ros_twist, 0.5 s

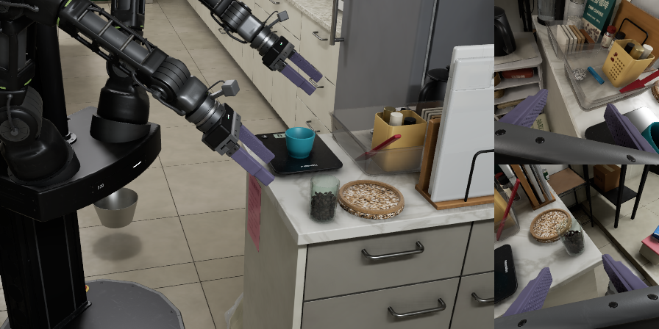R 619 -68 1046, 64 35 -68, 47 -88 -1, 82. L 513 386 1064, 78 20 -59, 25 -97 0, 92. Camera 1137 -1082 1636, -43 78 -46, 87 50 2

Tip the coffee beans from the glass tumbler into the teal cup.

right_twist: {linear: {x: 0.087, y: 0.056, z: -0.071}, angular: {x: 0.09, y: -0.23, z: -0.06}}
right_gripper: {position: 0.082}
left_twist: {linear: {x: 0.001, y: 0.000, z: 0.000}, angular: {x: 0.00, y: 0.00, z: 0.00}}
left_gripper: {position: 0.092}
